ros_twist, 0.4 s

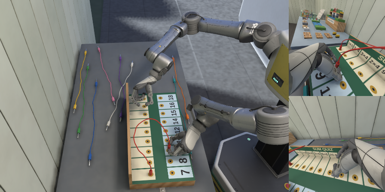R 729 -234 121, 24 66 -71, 94 -34 0, 11, tips 17 31 122, 18 70 123, 7 47 80, -11 44 71. L 699 -3 71, 63 -37 -68, -50 -87 0, 12, tips 16 -31 122, 18 -71 123, 7 -47 78, -11 -44 71. Base. Camera 1052 574 1056, -27 -65 -71, -93 38 0

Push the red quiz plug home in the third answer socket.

right_twist: {linear: {x: 0.000, y: 0.000, z: 0.000}, angular: {x: 0.00, y: 0.00, z: 0.00}}
right_gripper: {position: 0.011}
right_thumb: {thumb_x: 0.000, thumb_y: 0.000, thumb_z: 0.000}
right_index: {index_x: 0.000, index_y: 0.000, index_z: 0.000}
right_middle: {middle_x: 0.000, middle_y: 0.000, middle_z: 0.000}
right_ring: {ring_x: 0.000, ring_y: 0.000, ring_z: 0.000}
left_twist: {linear: {x: -0.001, y: -0.001, z: -0.001}, angular: {x: 0.06, y: 0.04, z: -0.73}}
left_gripper: {position: 0.012}
left_thumb: {thumb_x: 0.000, thumb_y: 0.000, thumb_z: 0.000}
left_index: {index_x: 0.000, index_y: 0.000, index_z: 0.000}
left_middle: {middle_x: 0.000, middle_y: 0.000, middle_z: 0.003}
left_ring: {ring_x: 0.000, ring_y: 0.000, ring_z: 0.000}
cmd_vel: {linear: {x: 0.000, y: 0.000}, angular: {z: 0.000}}
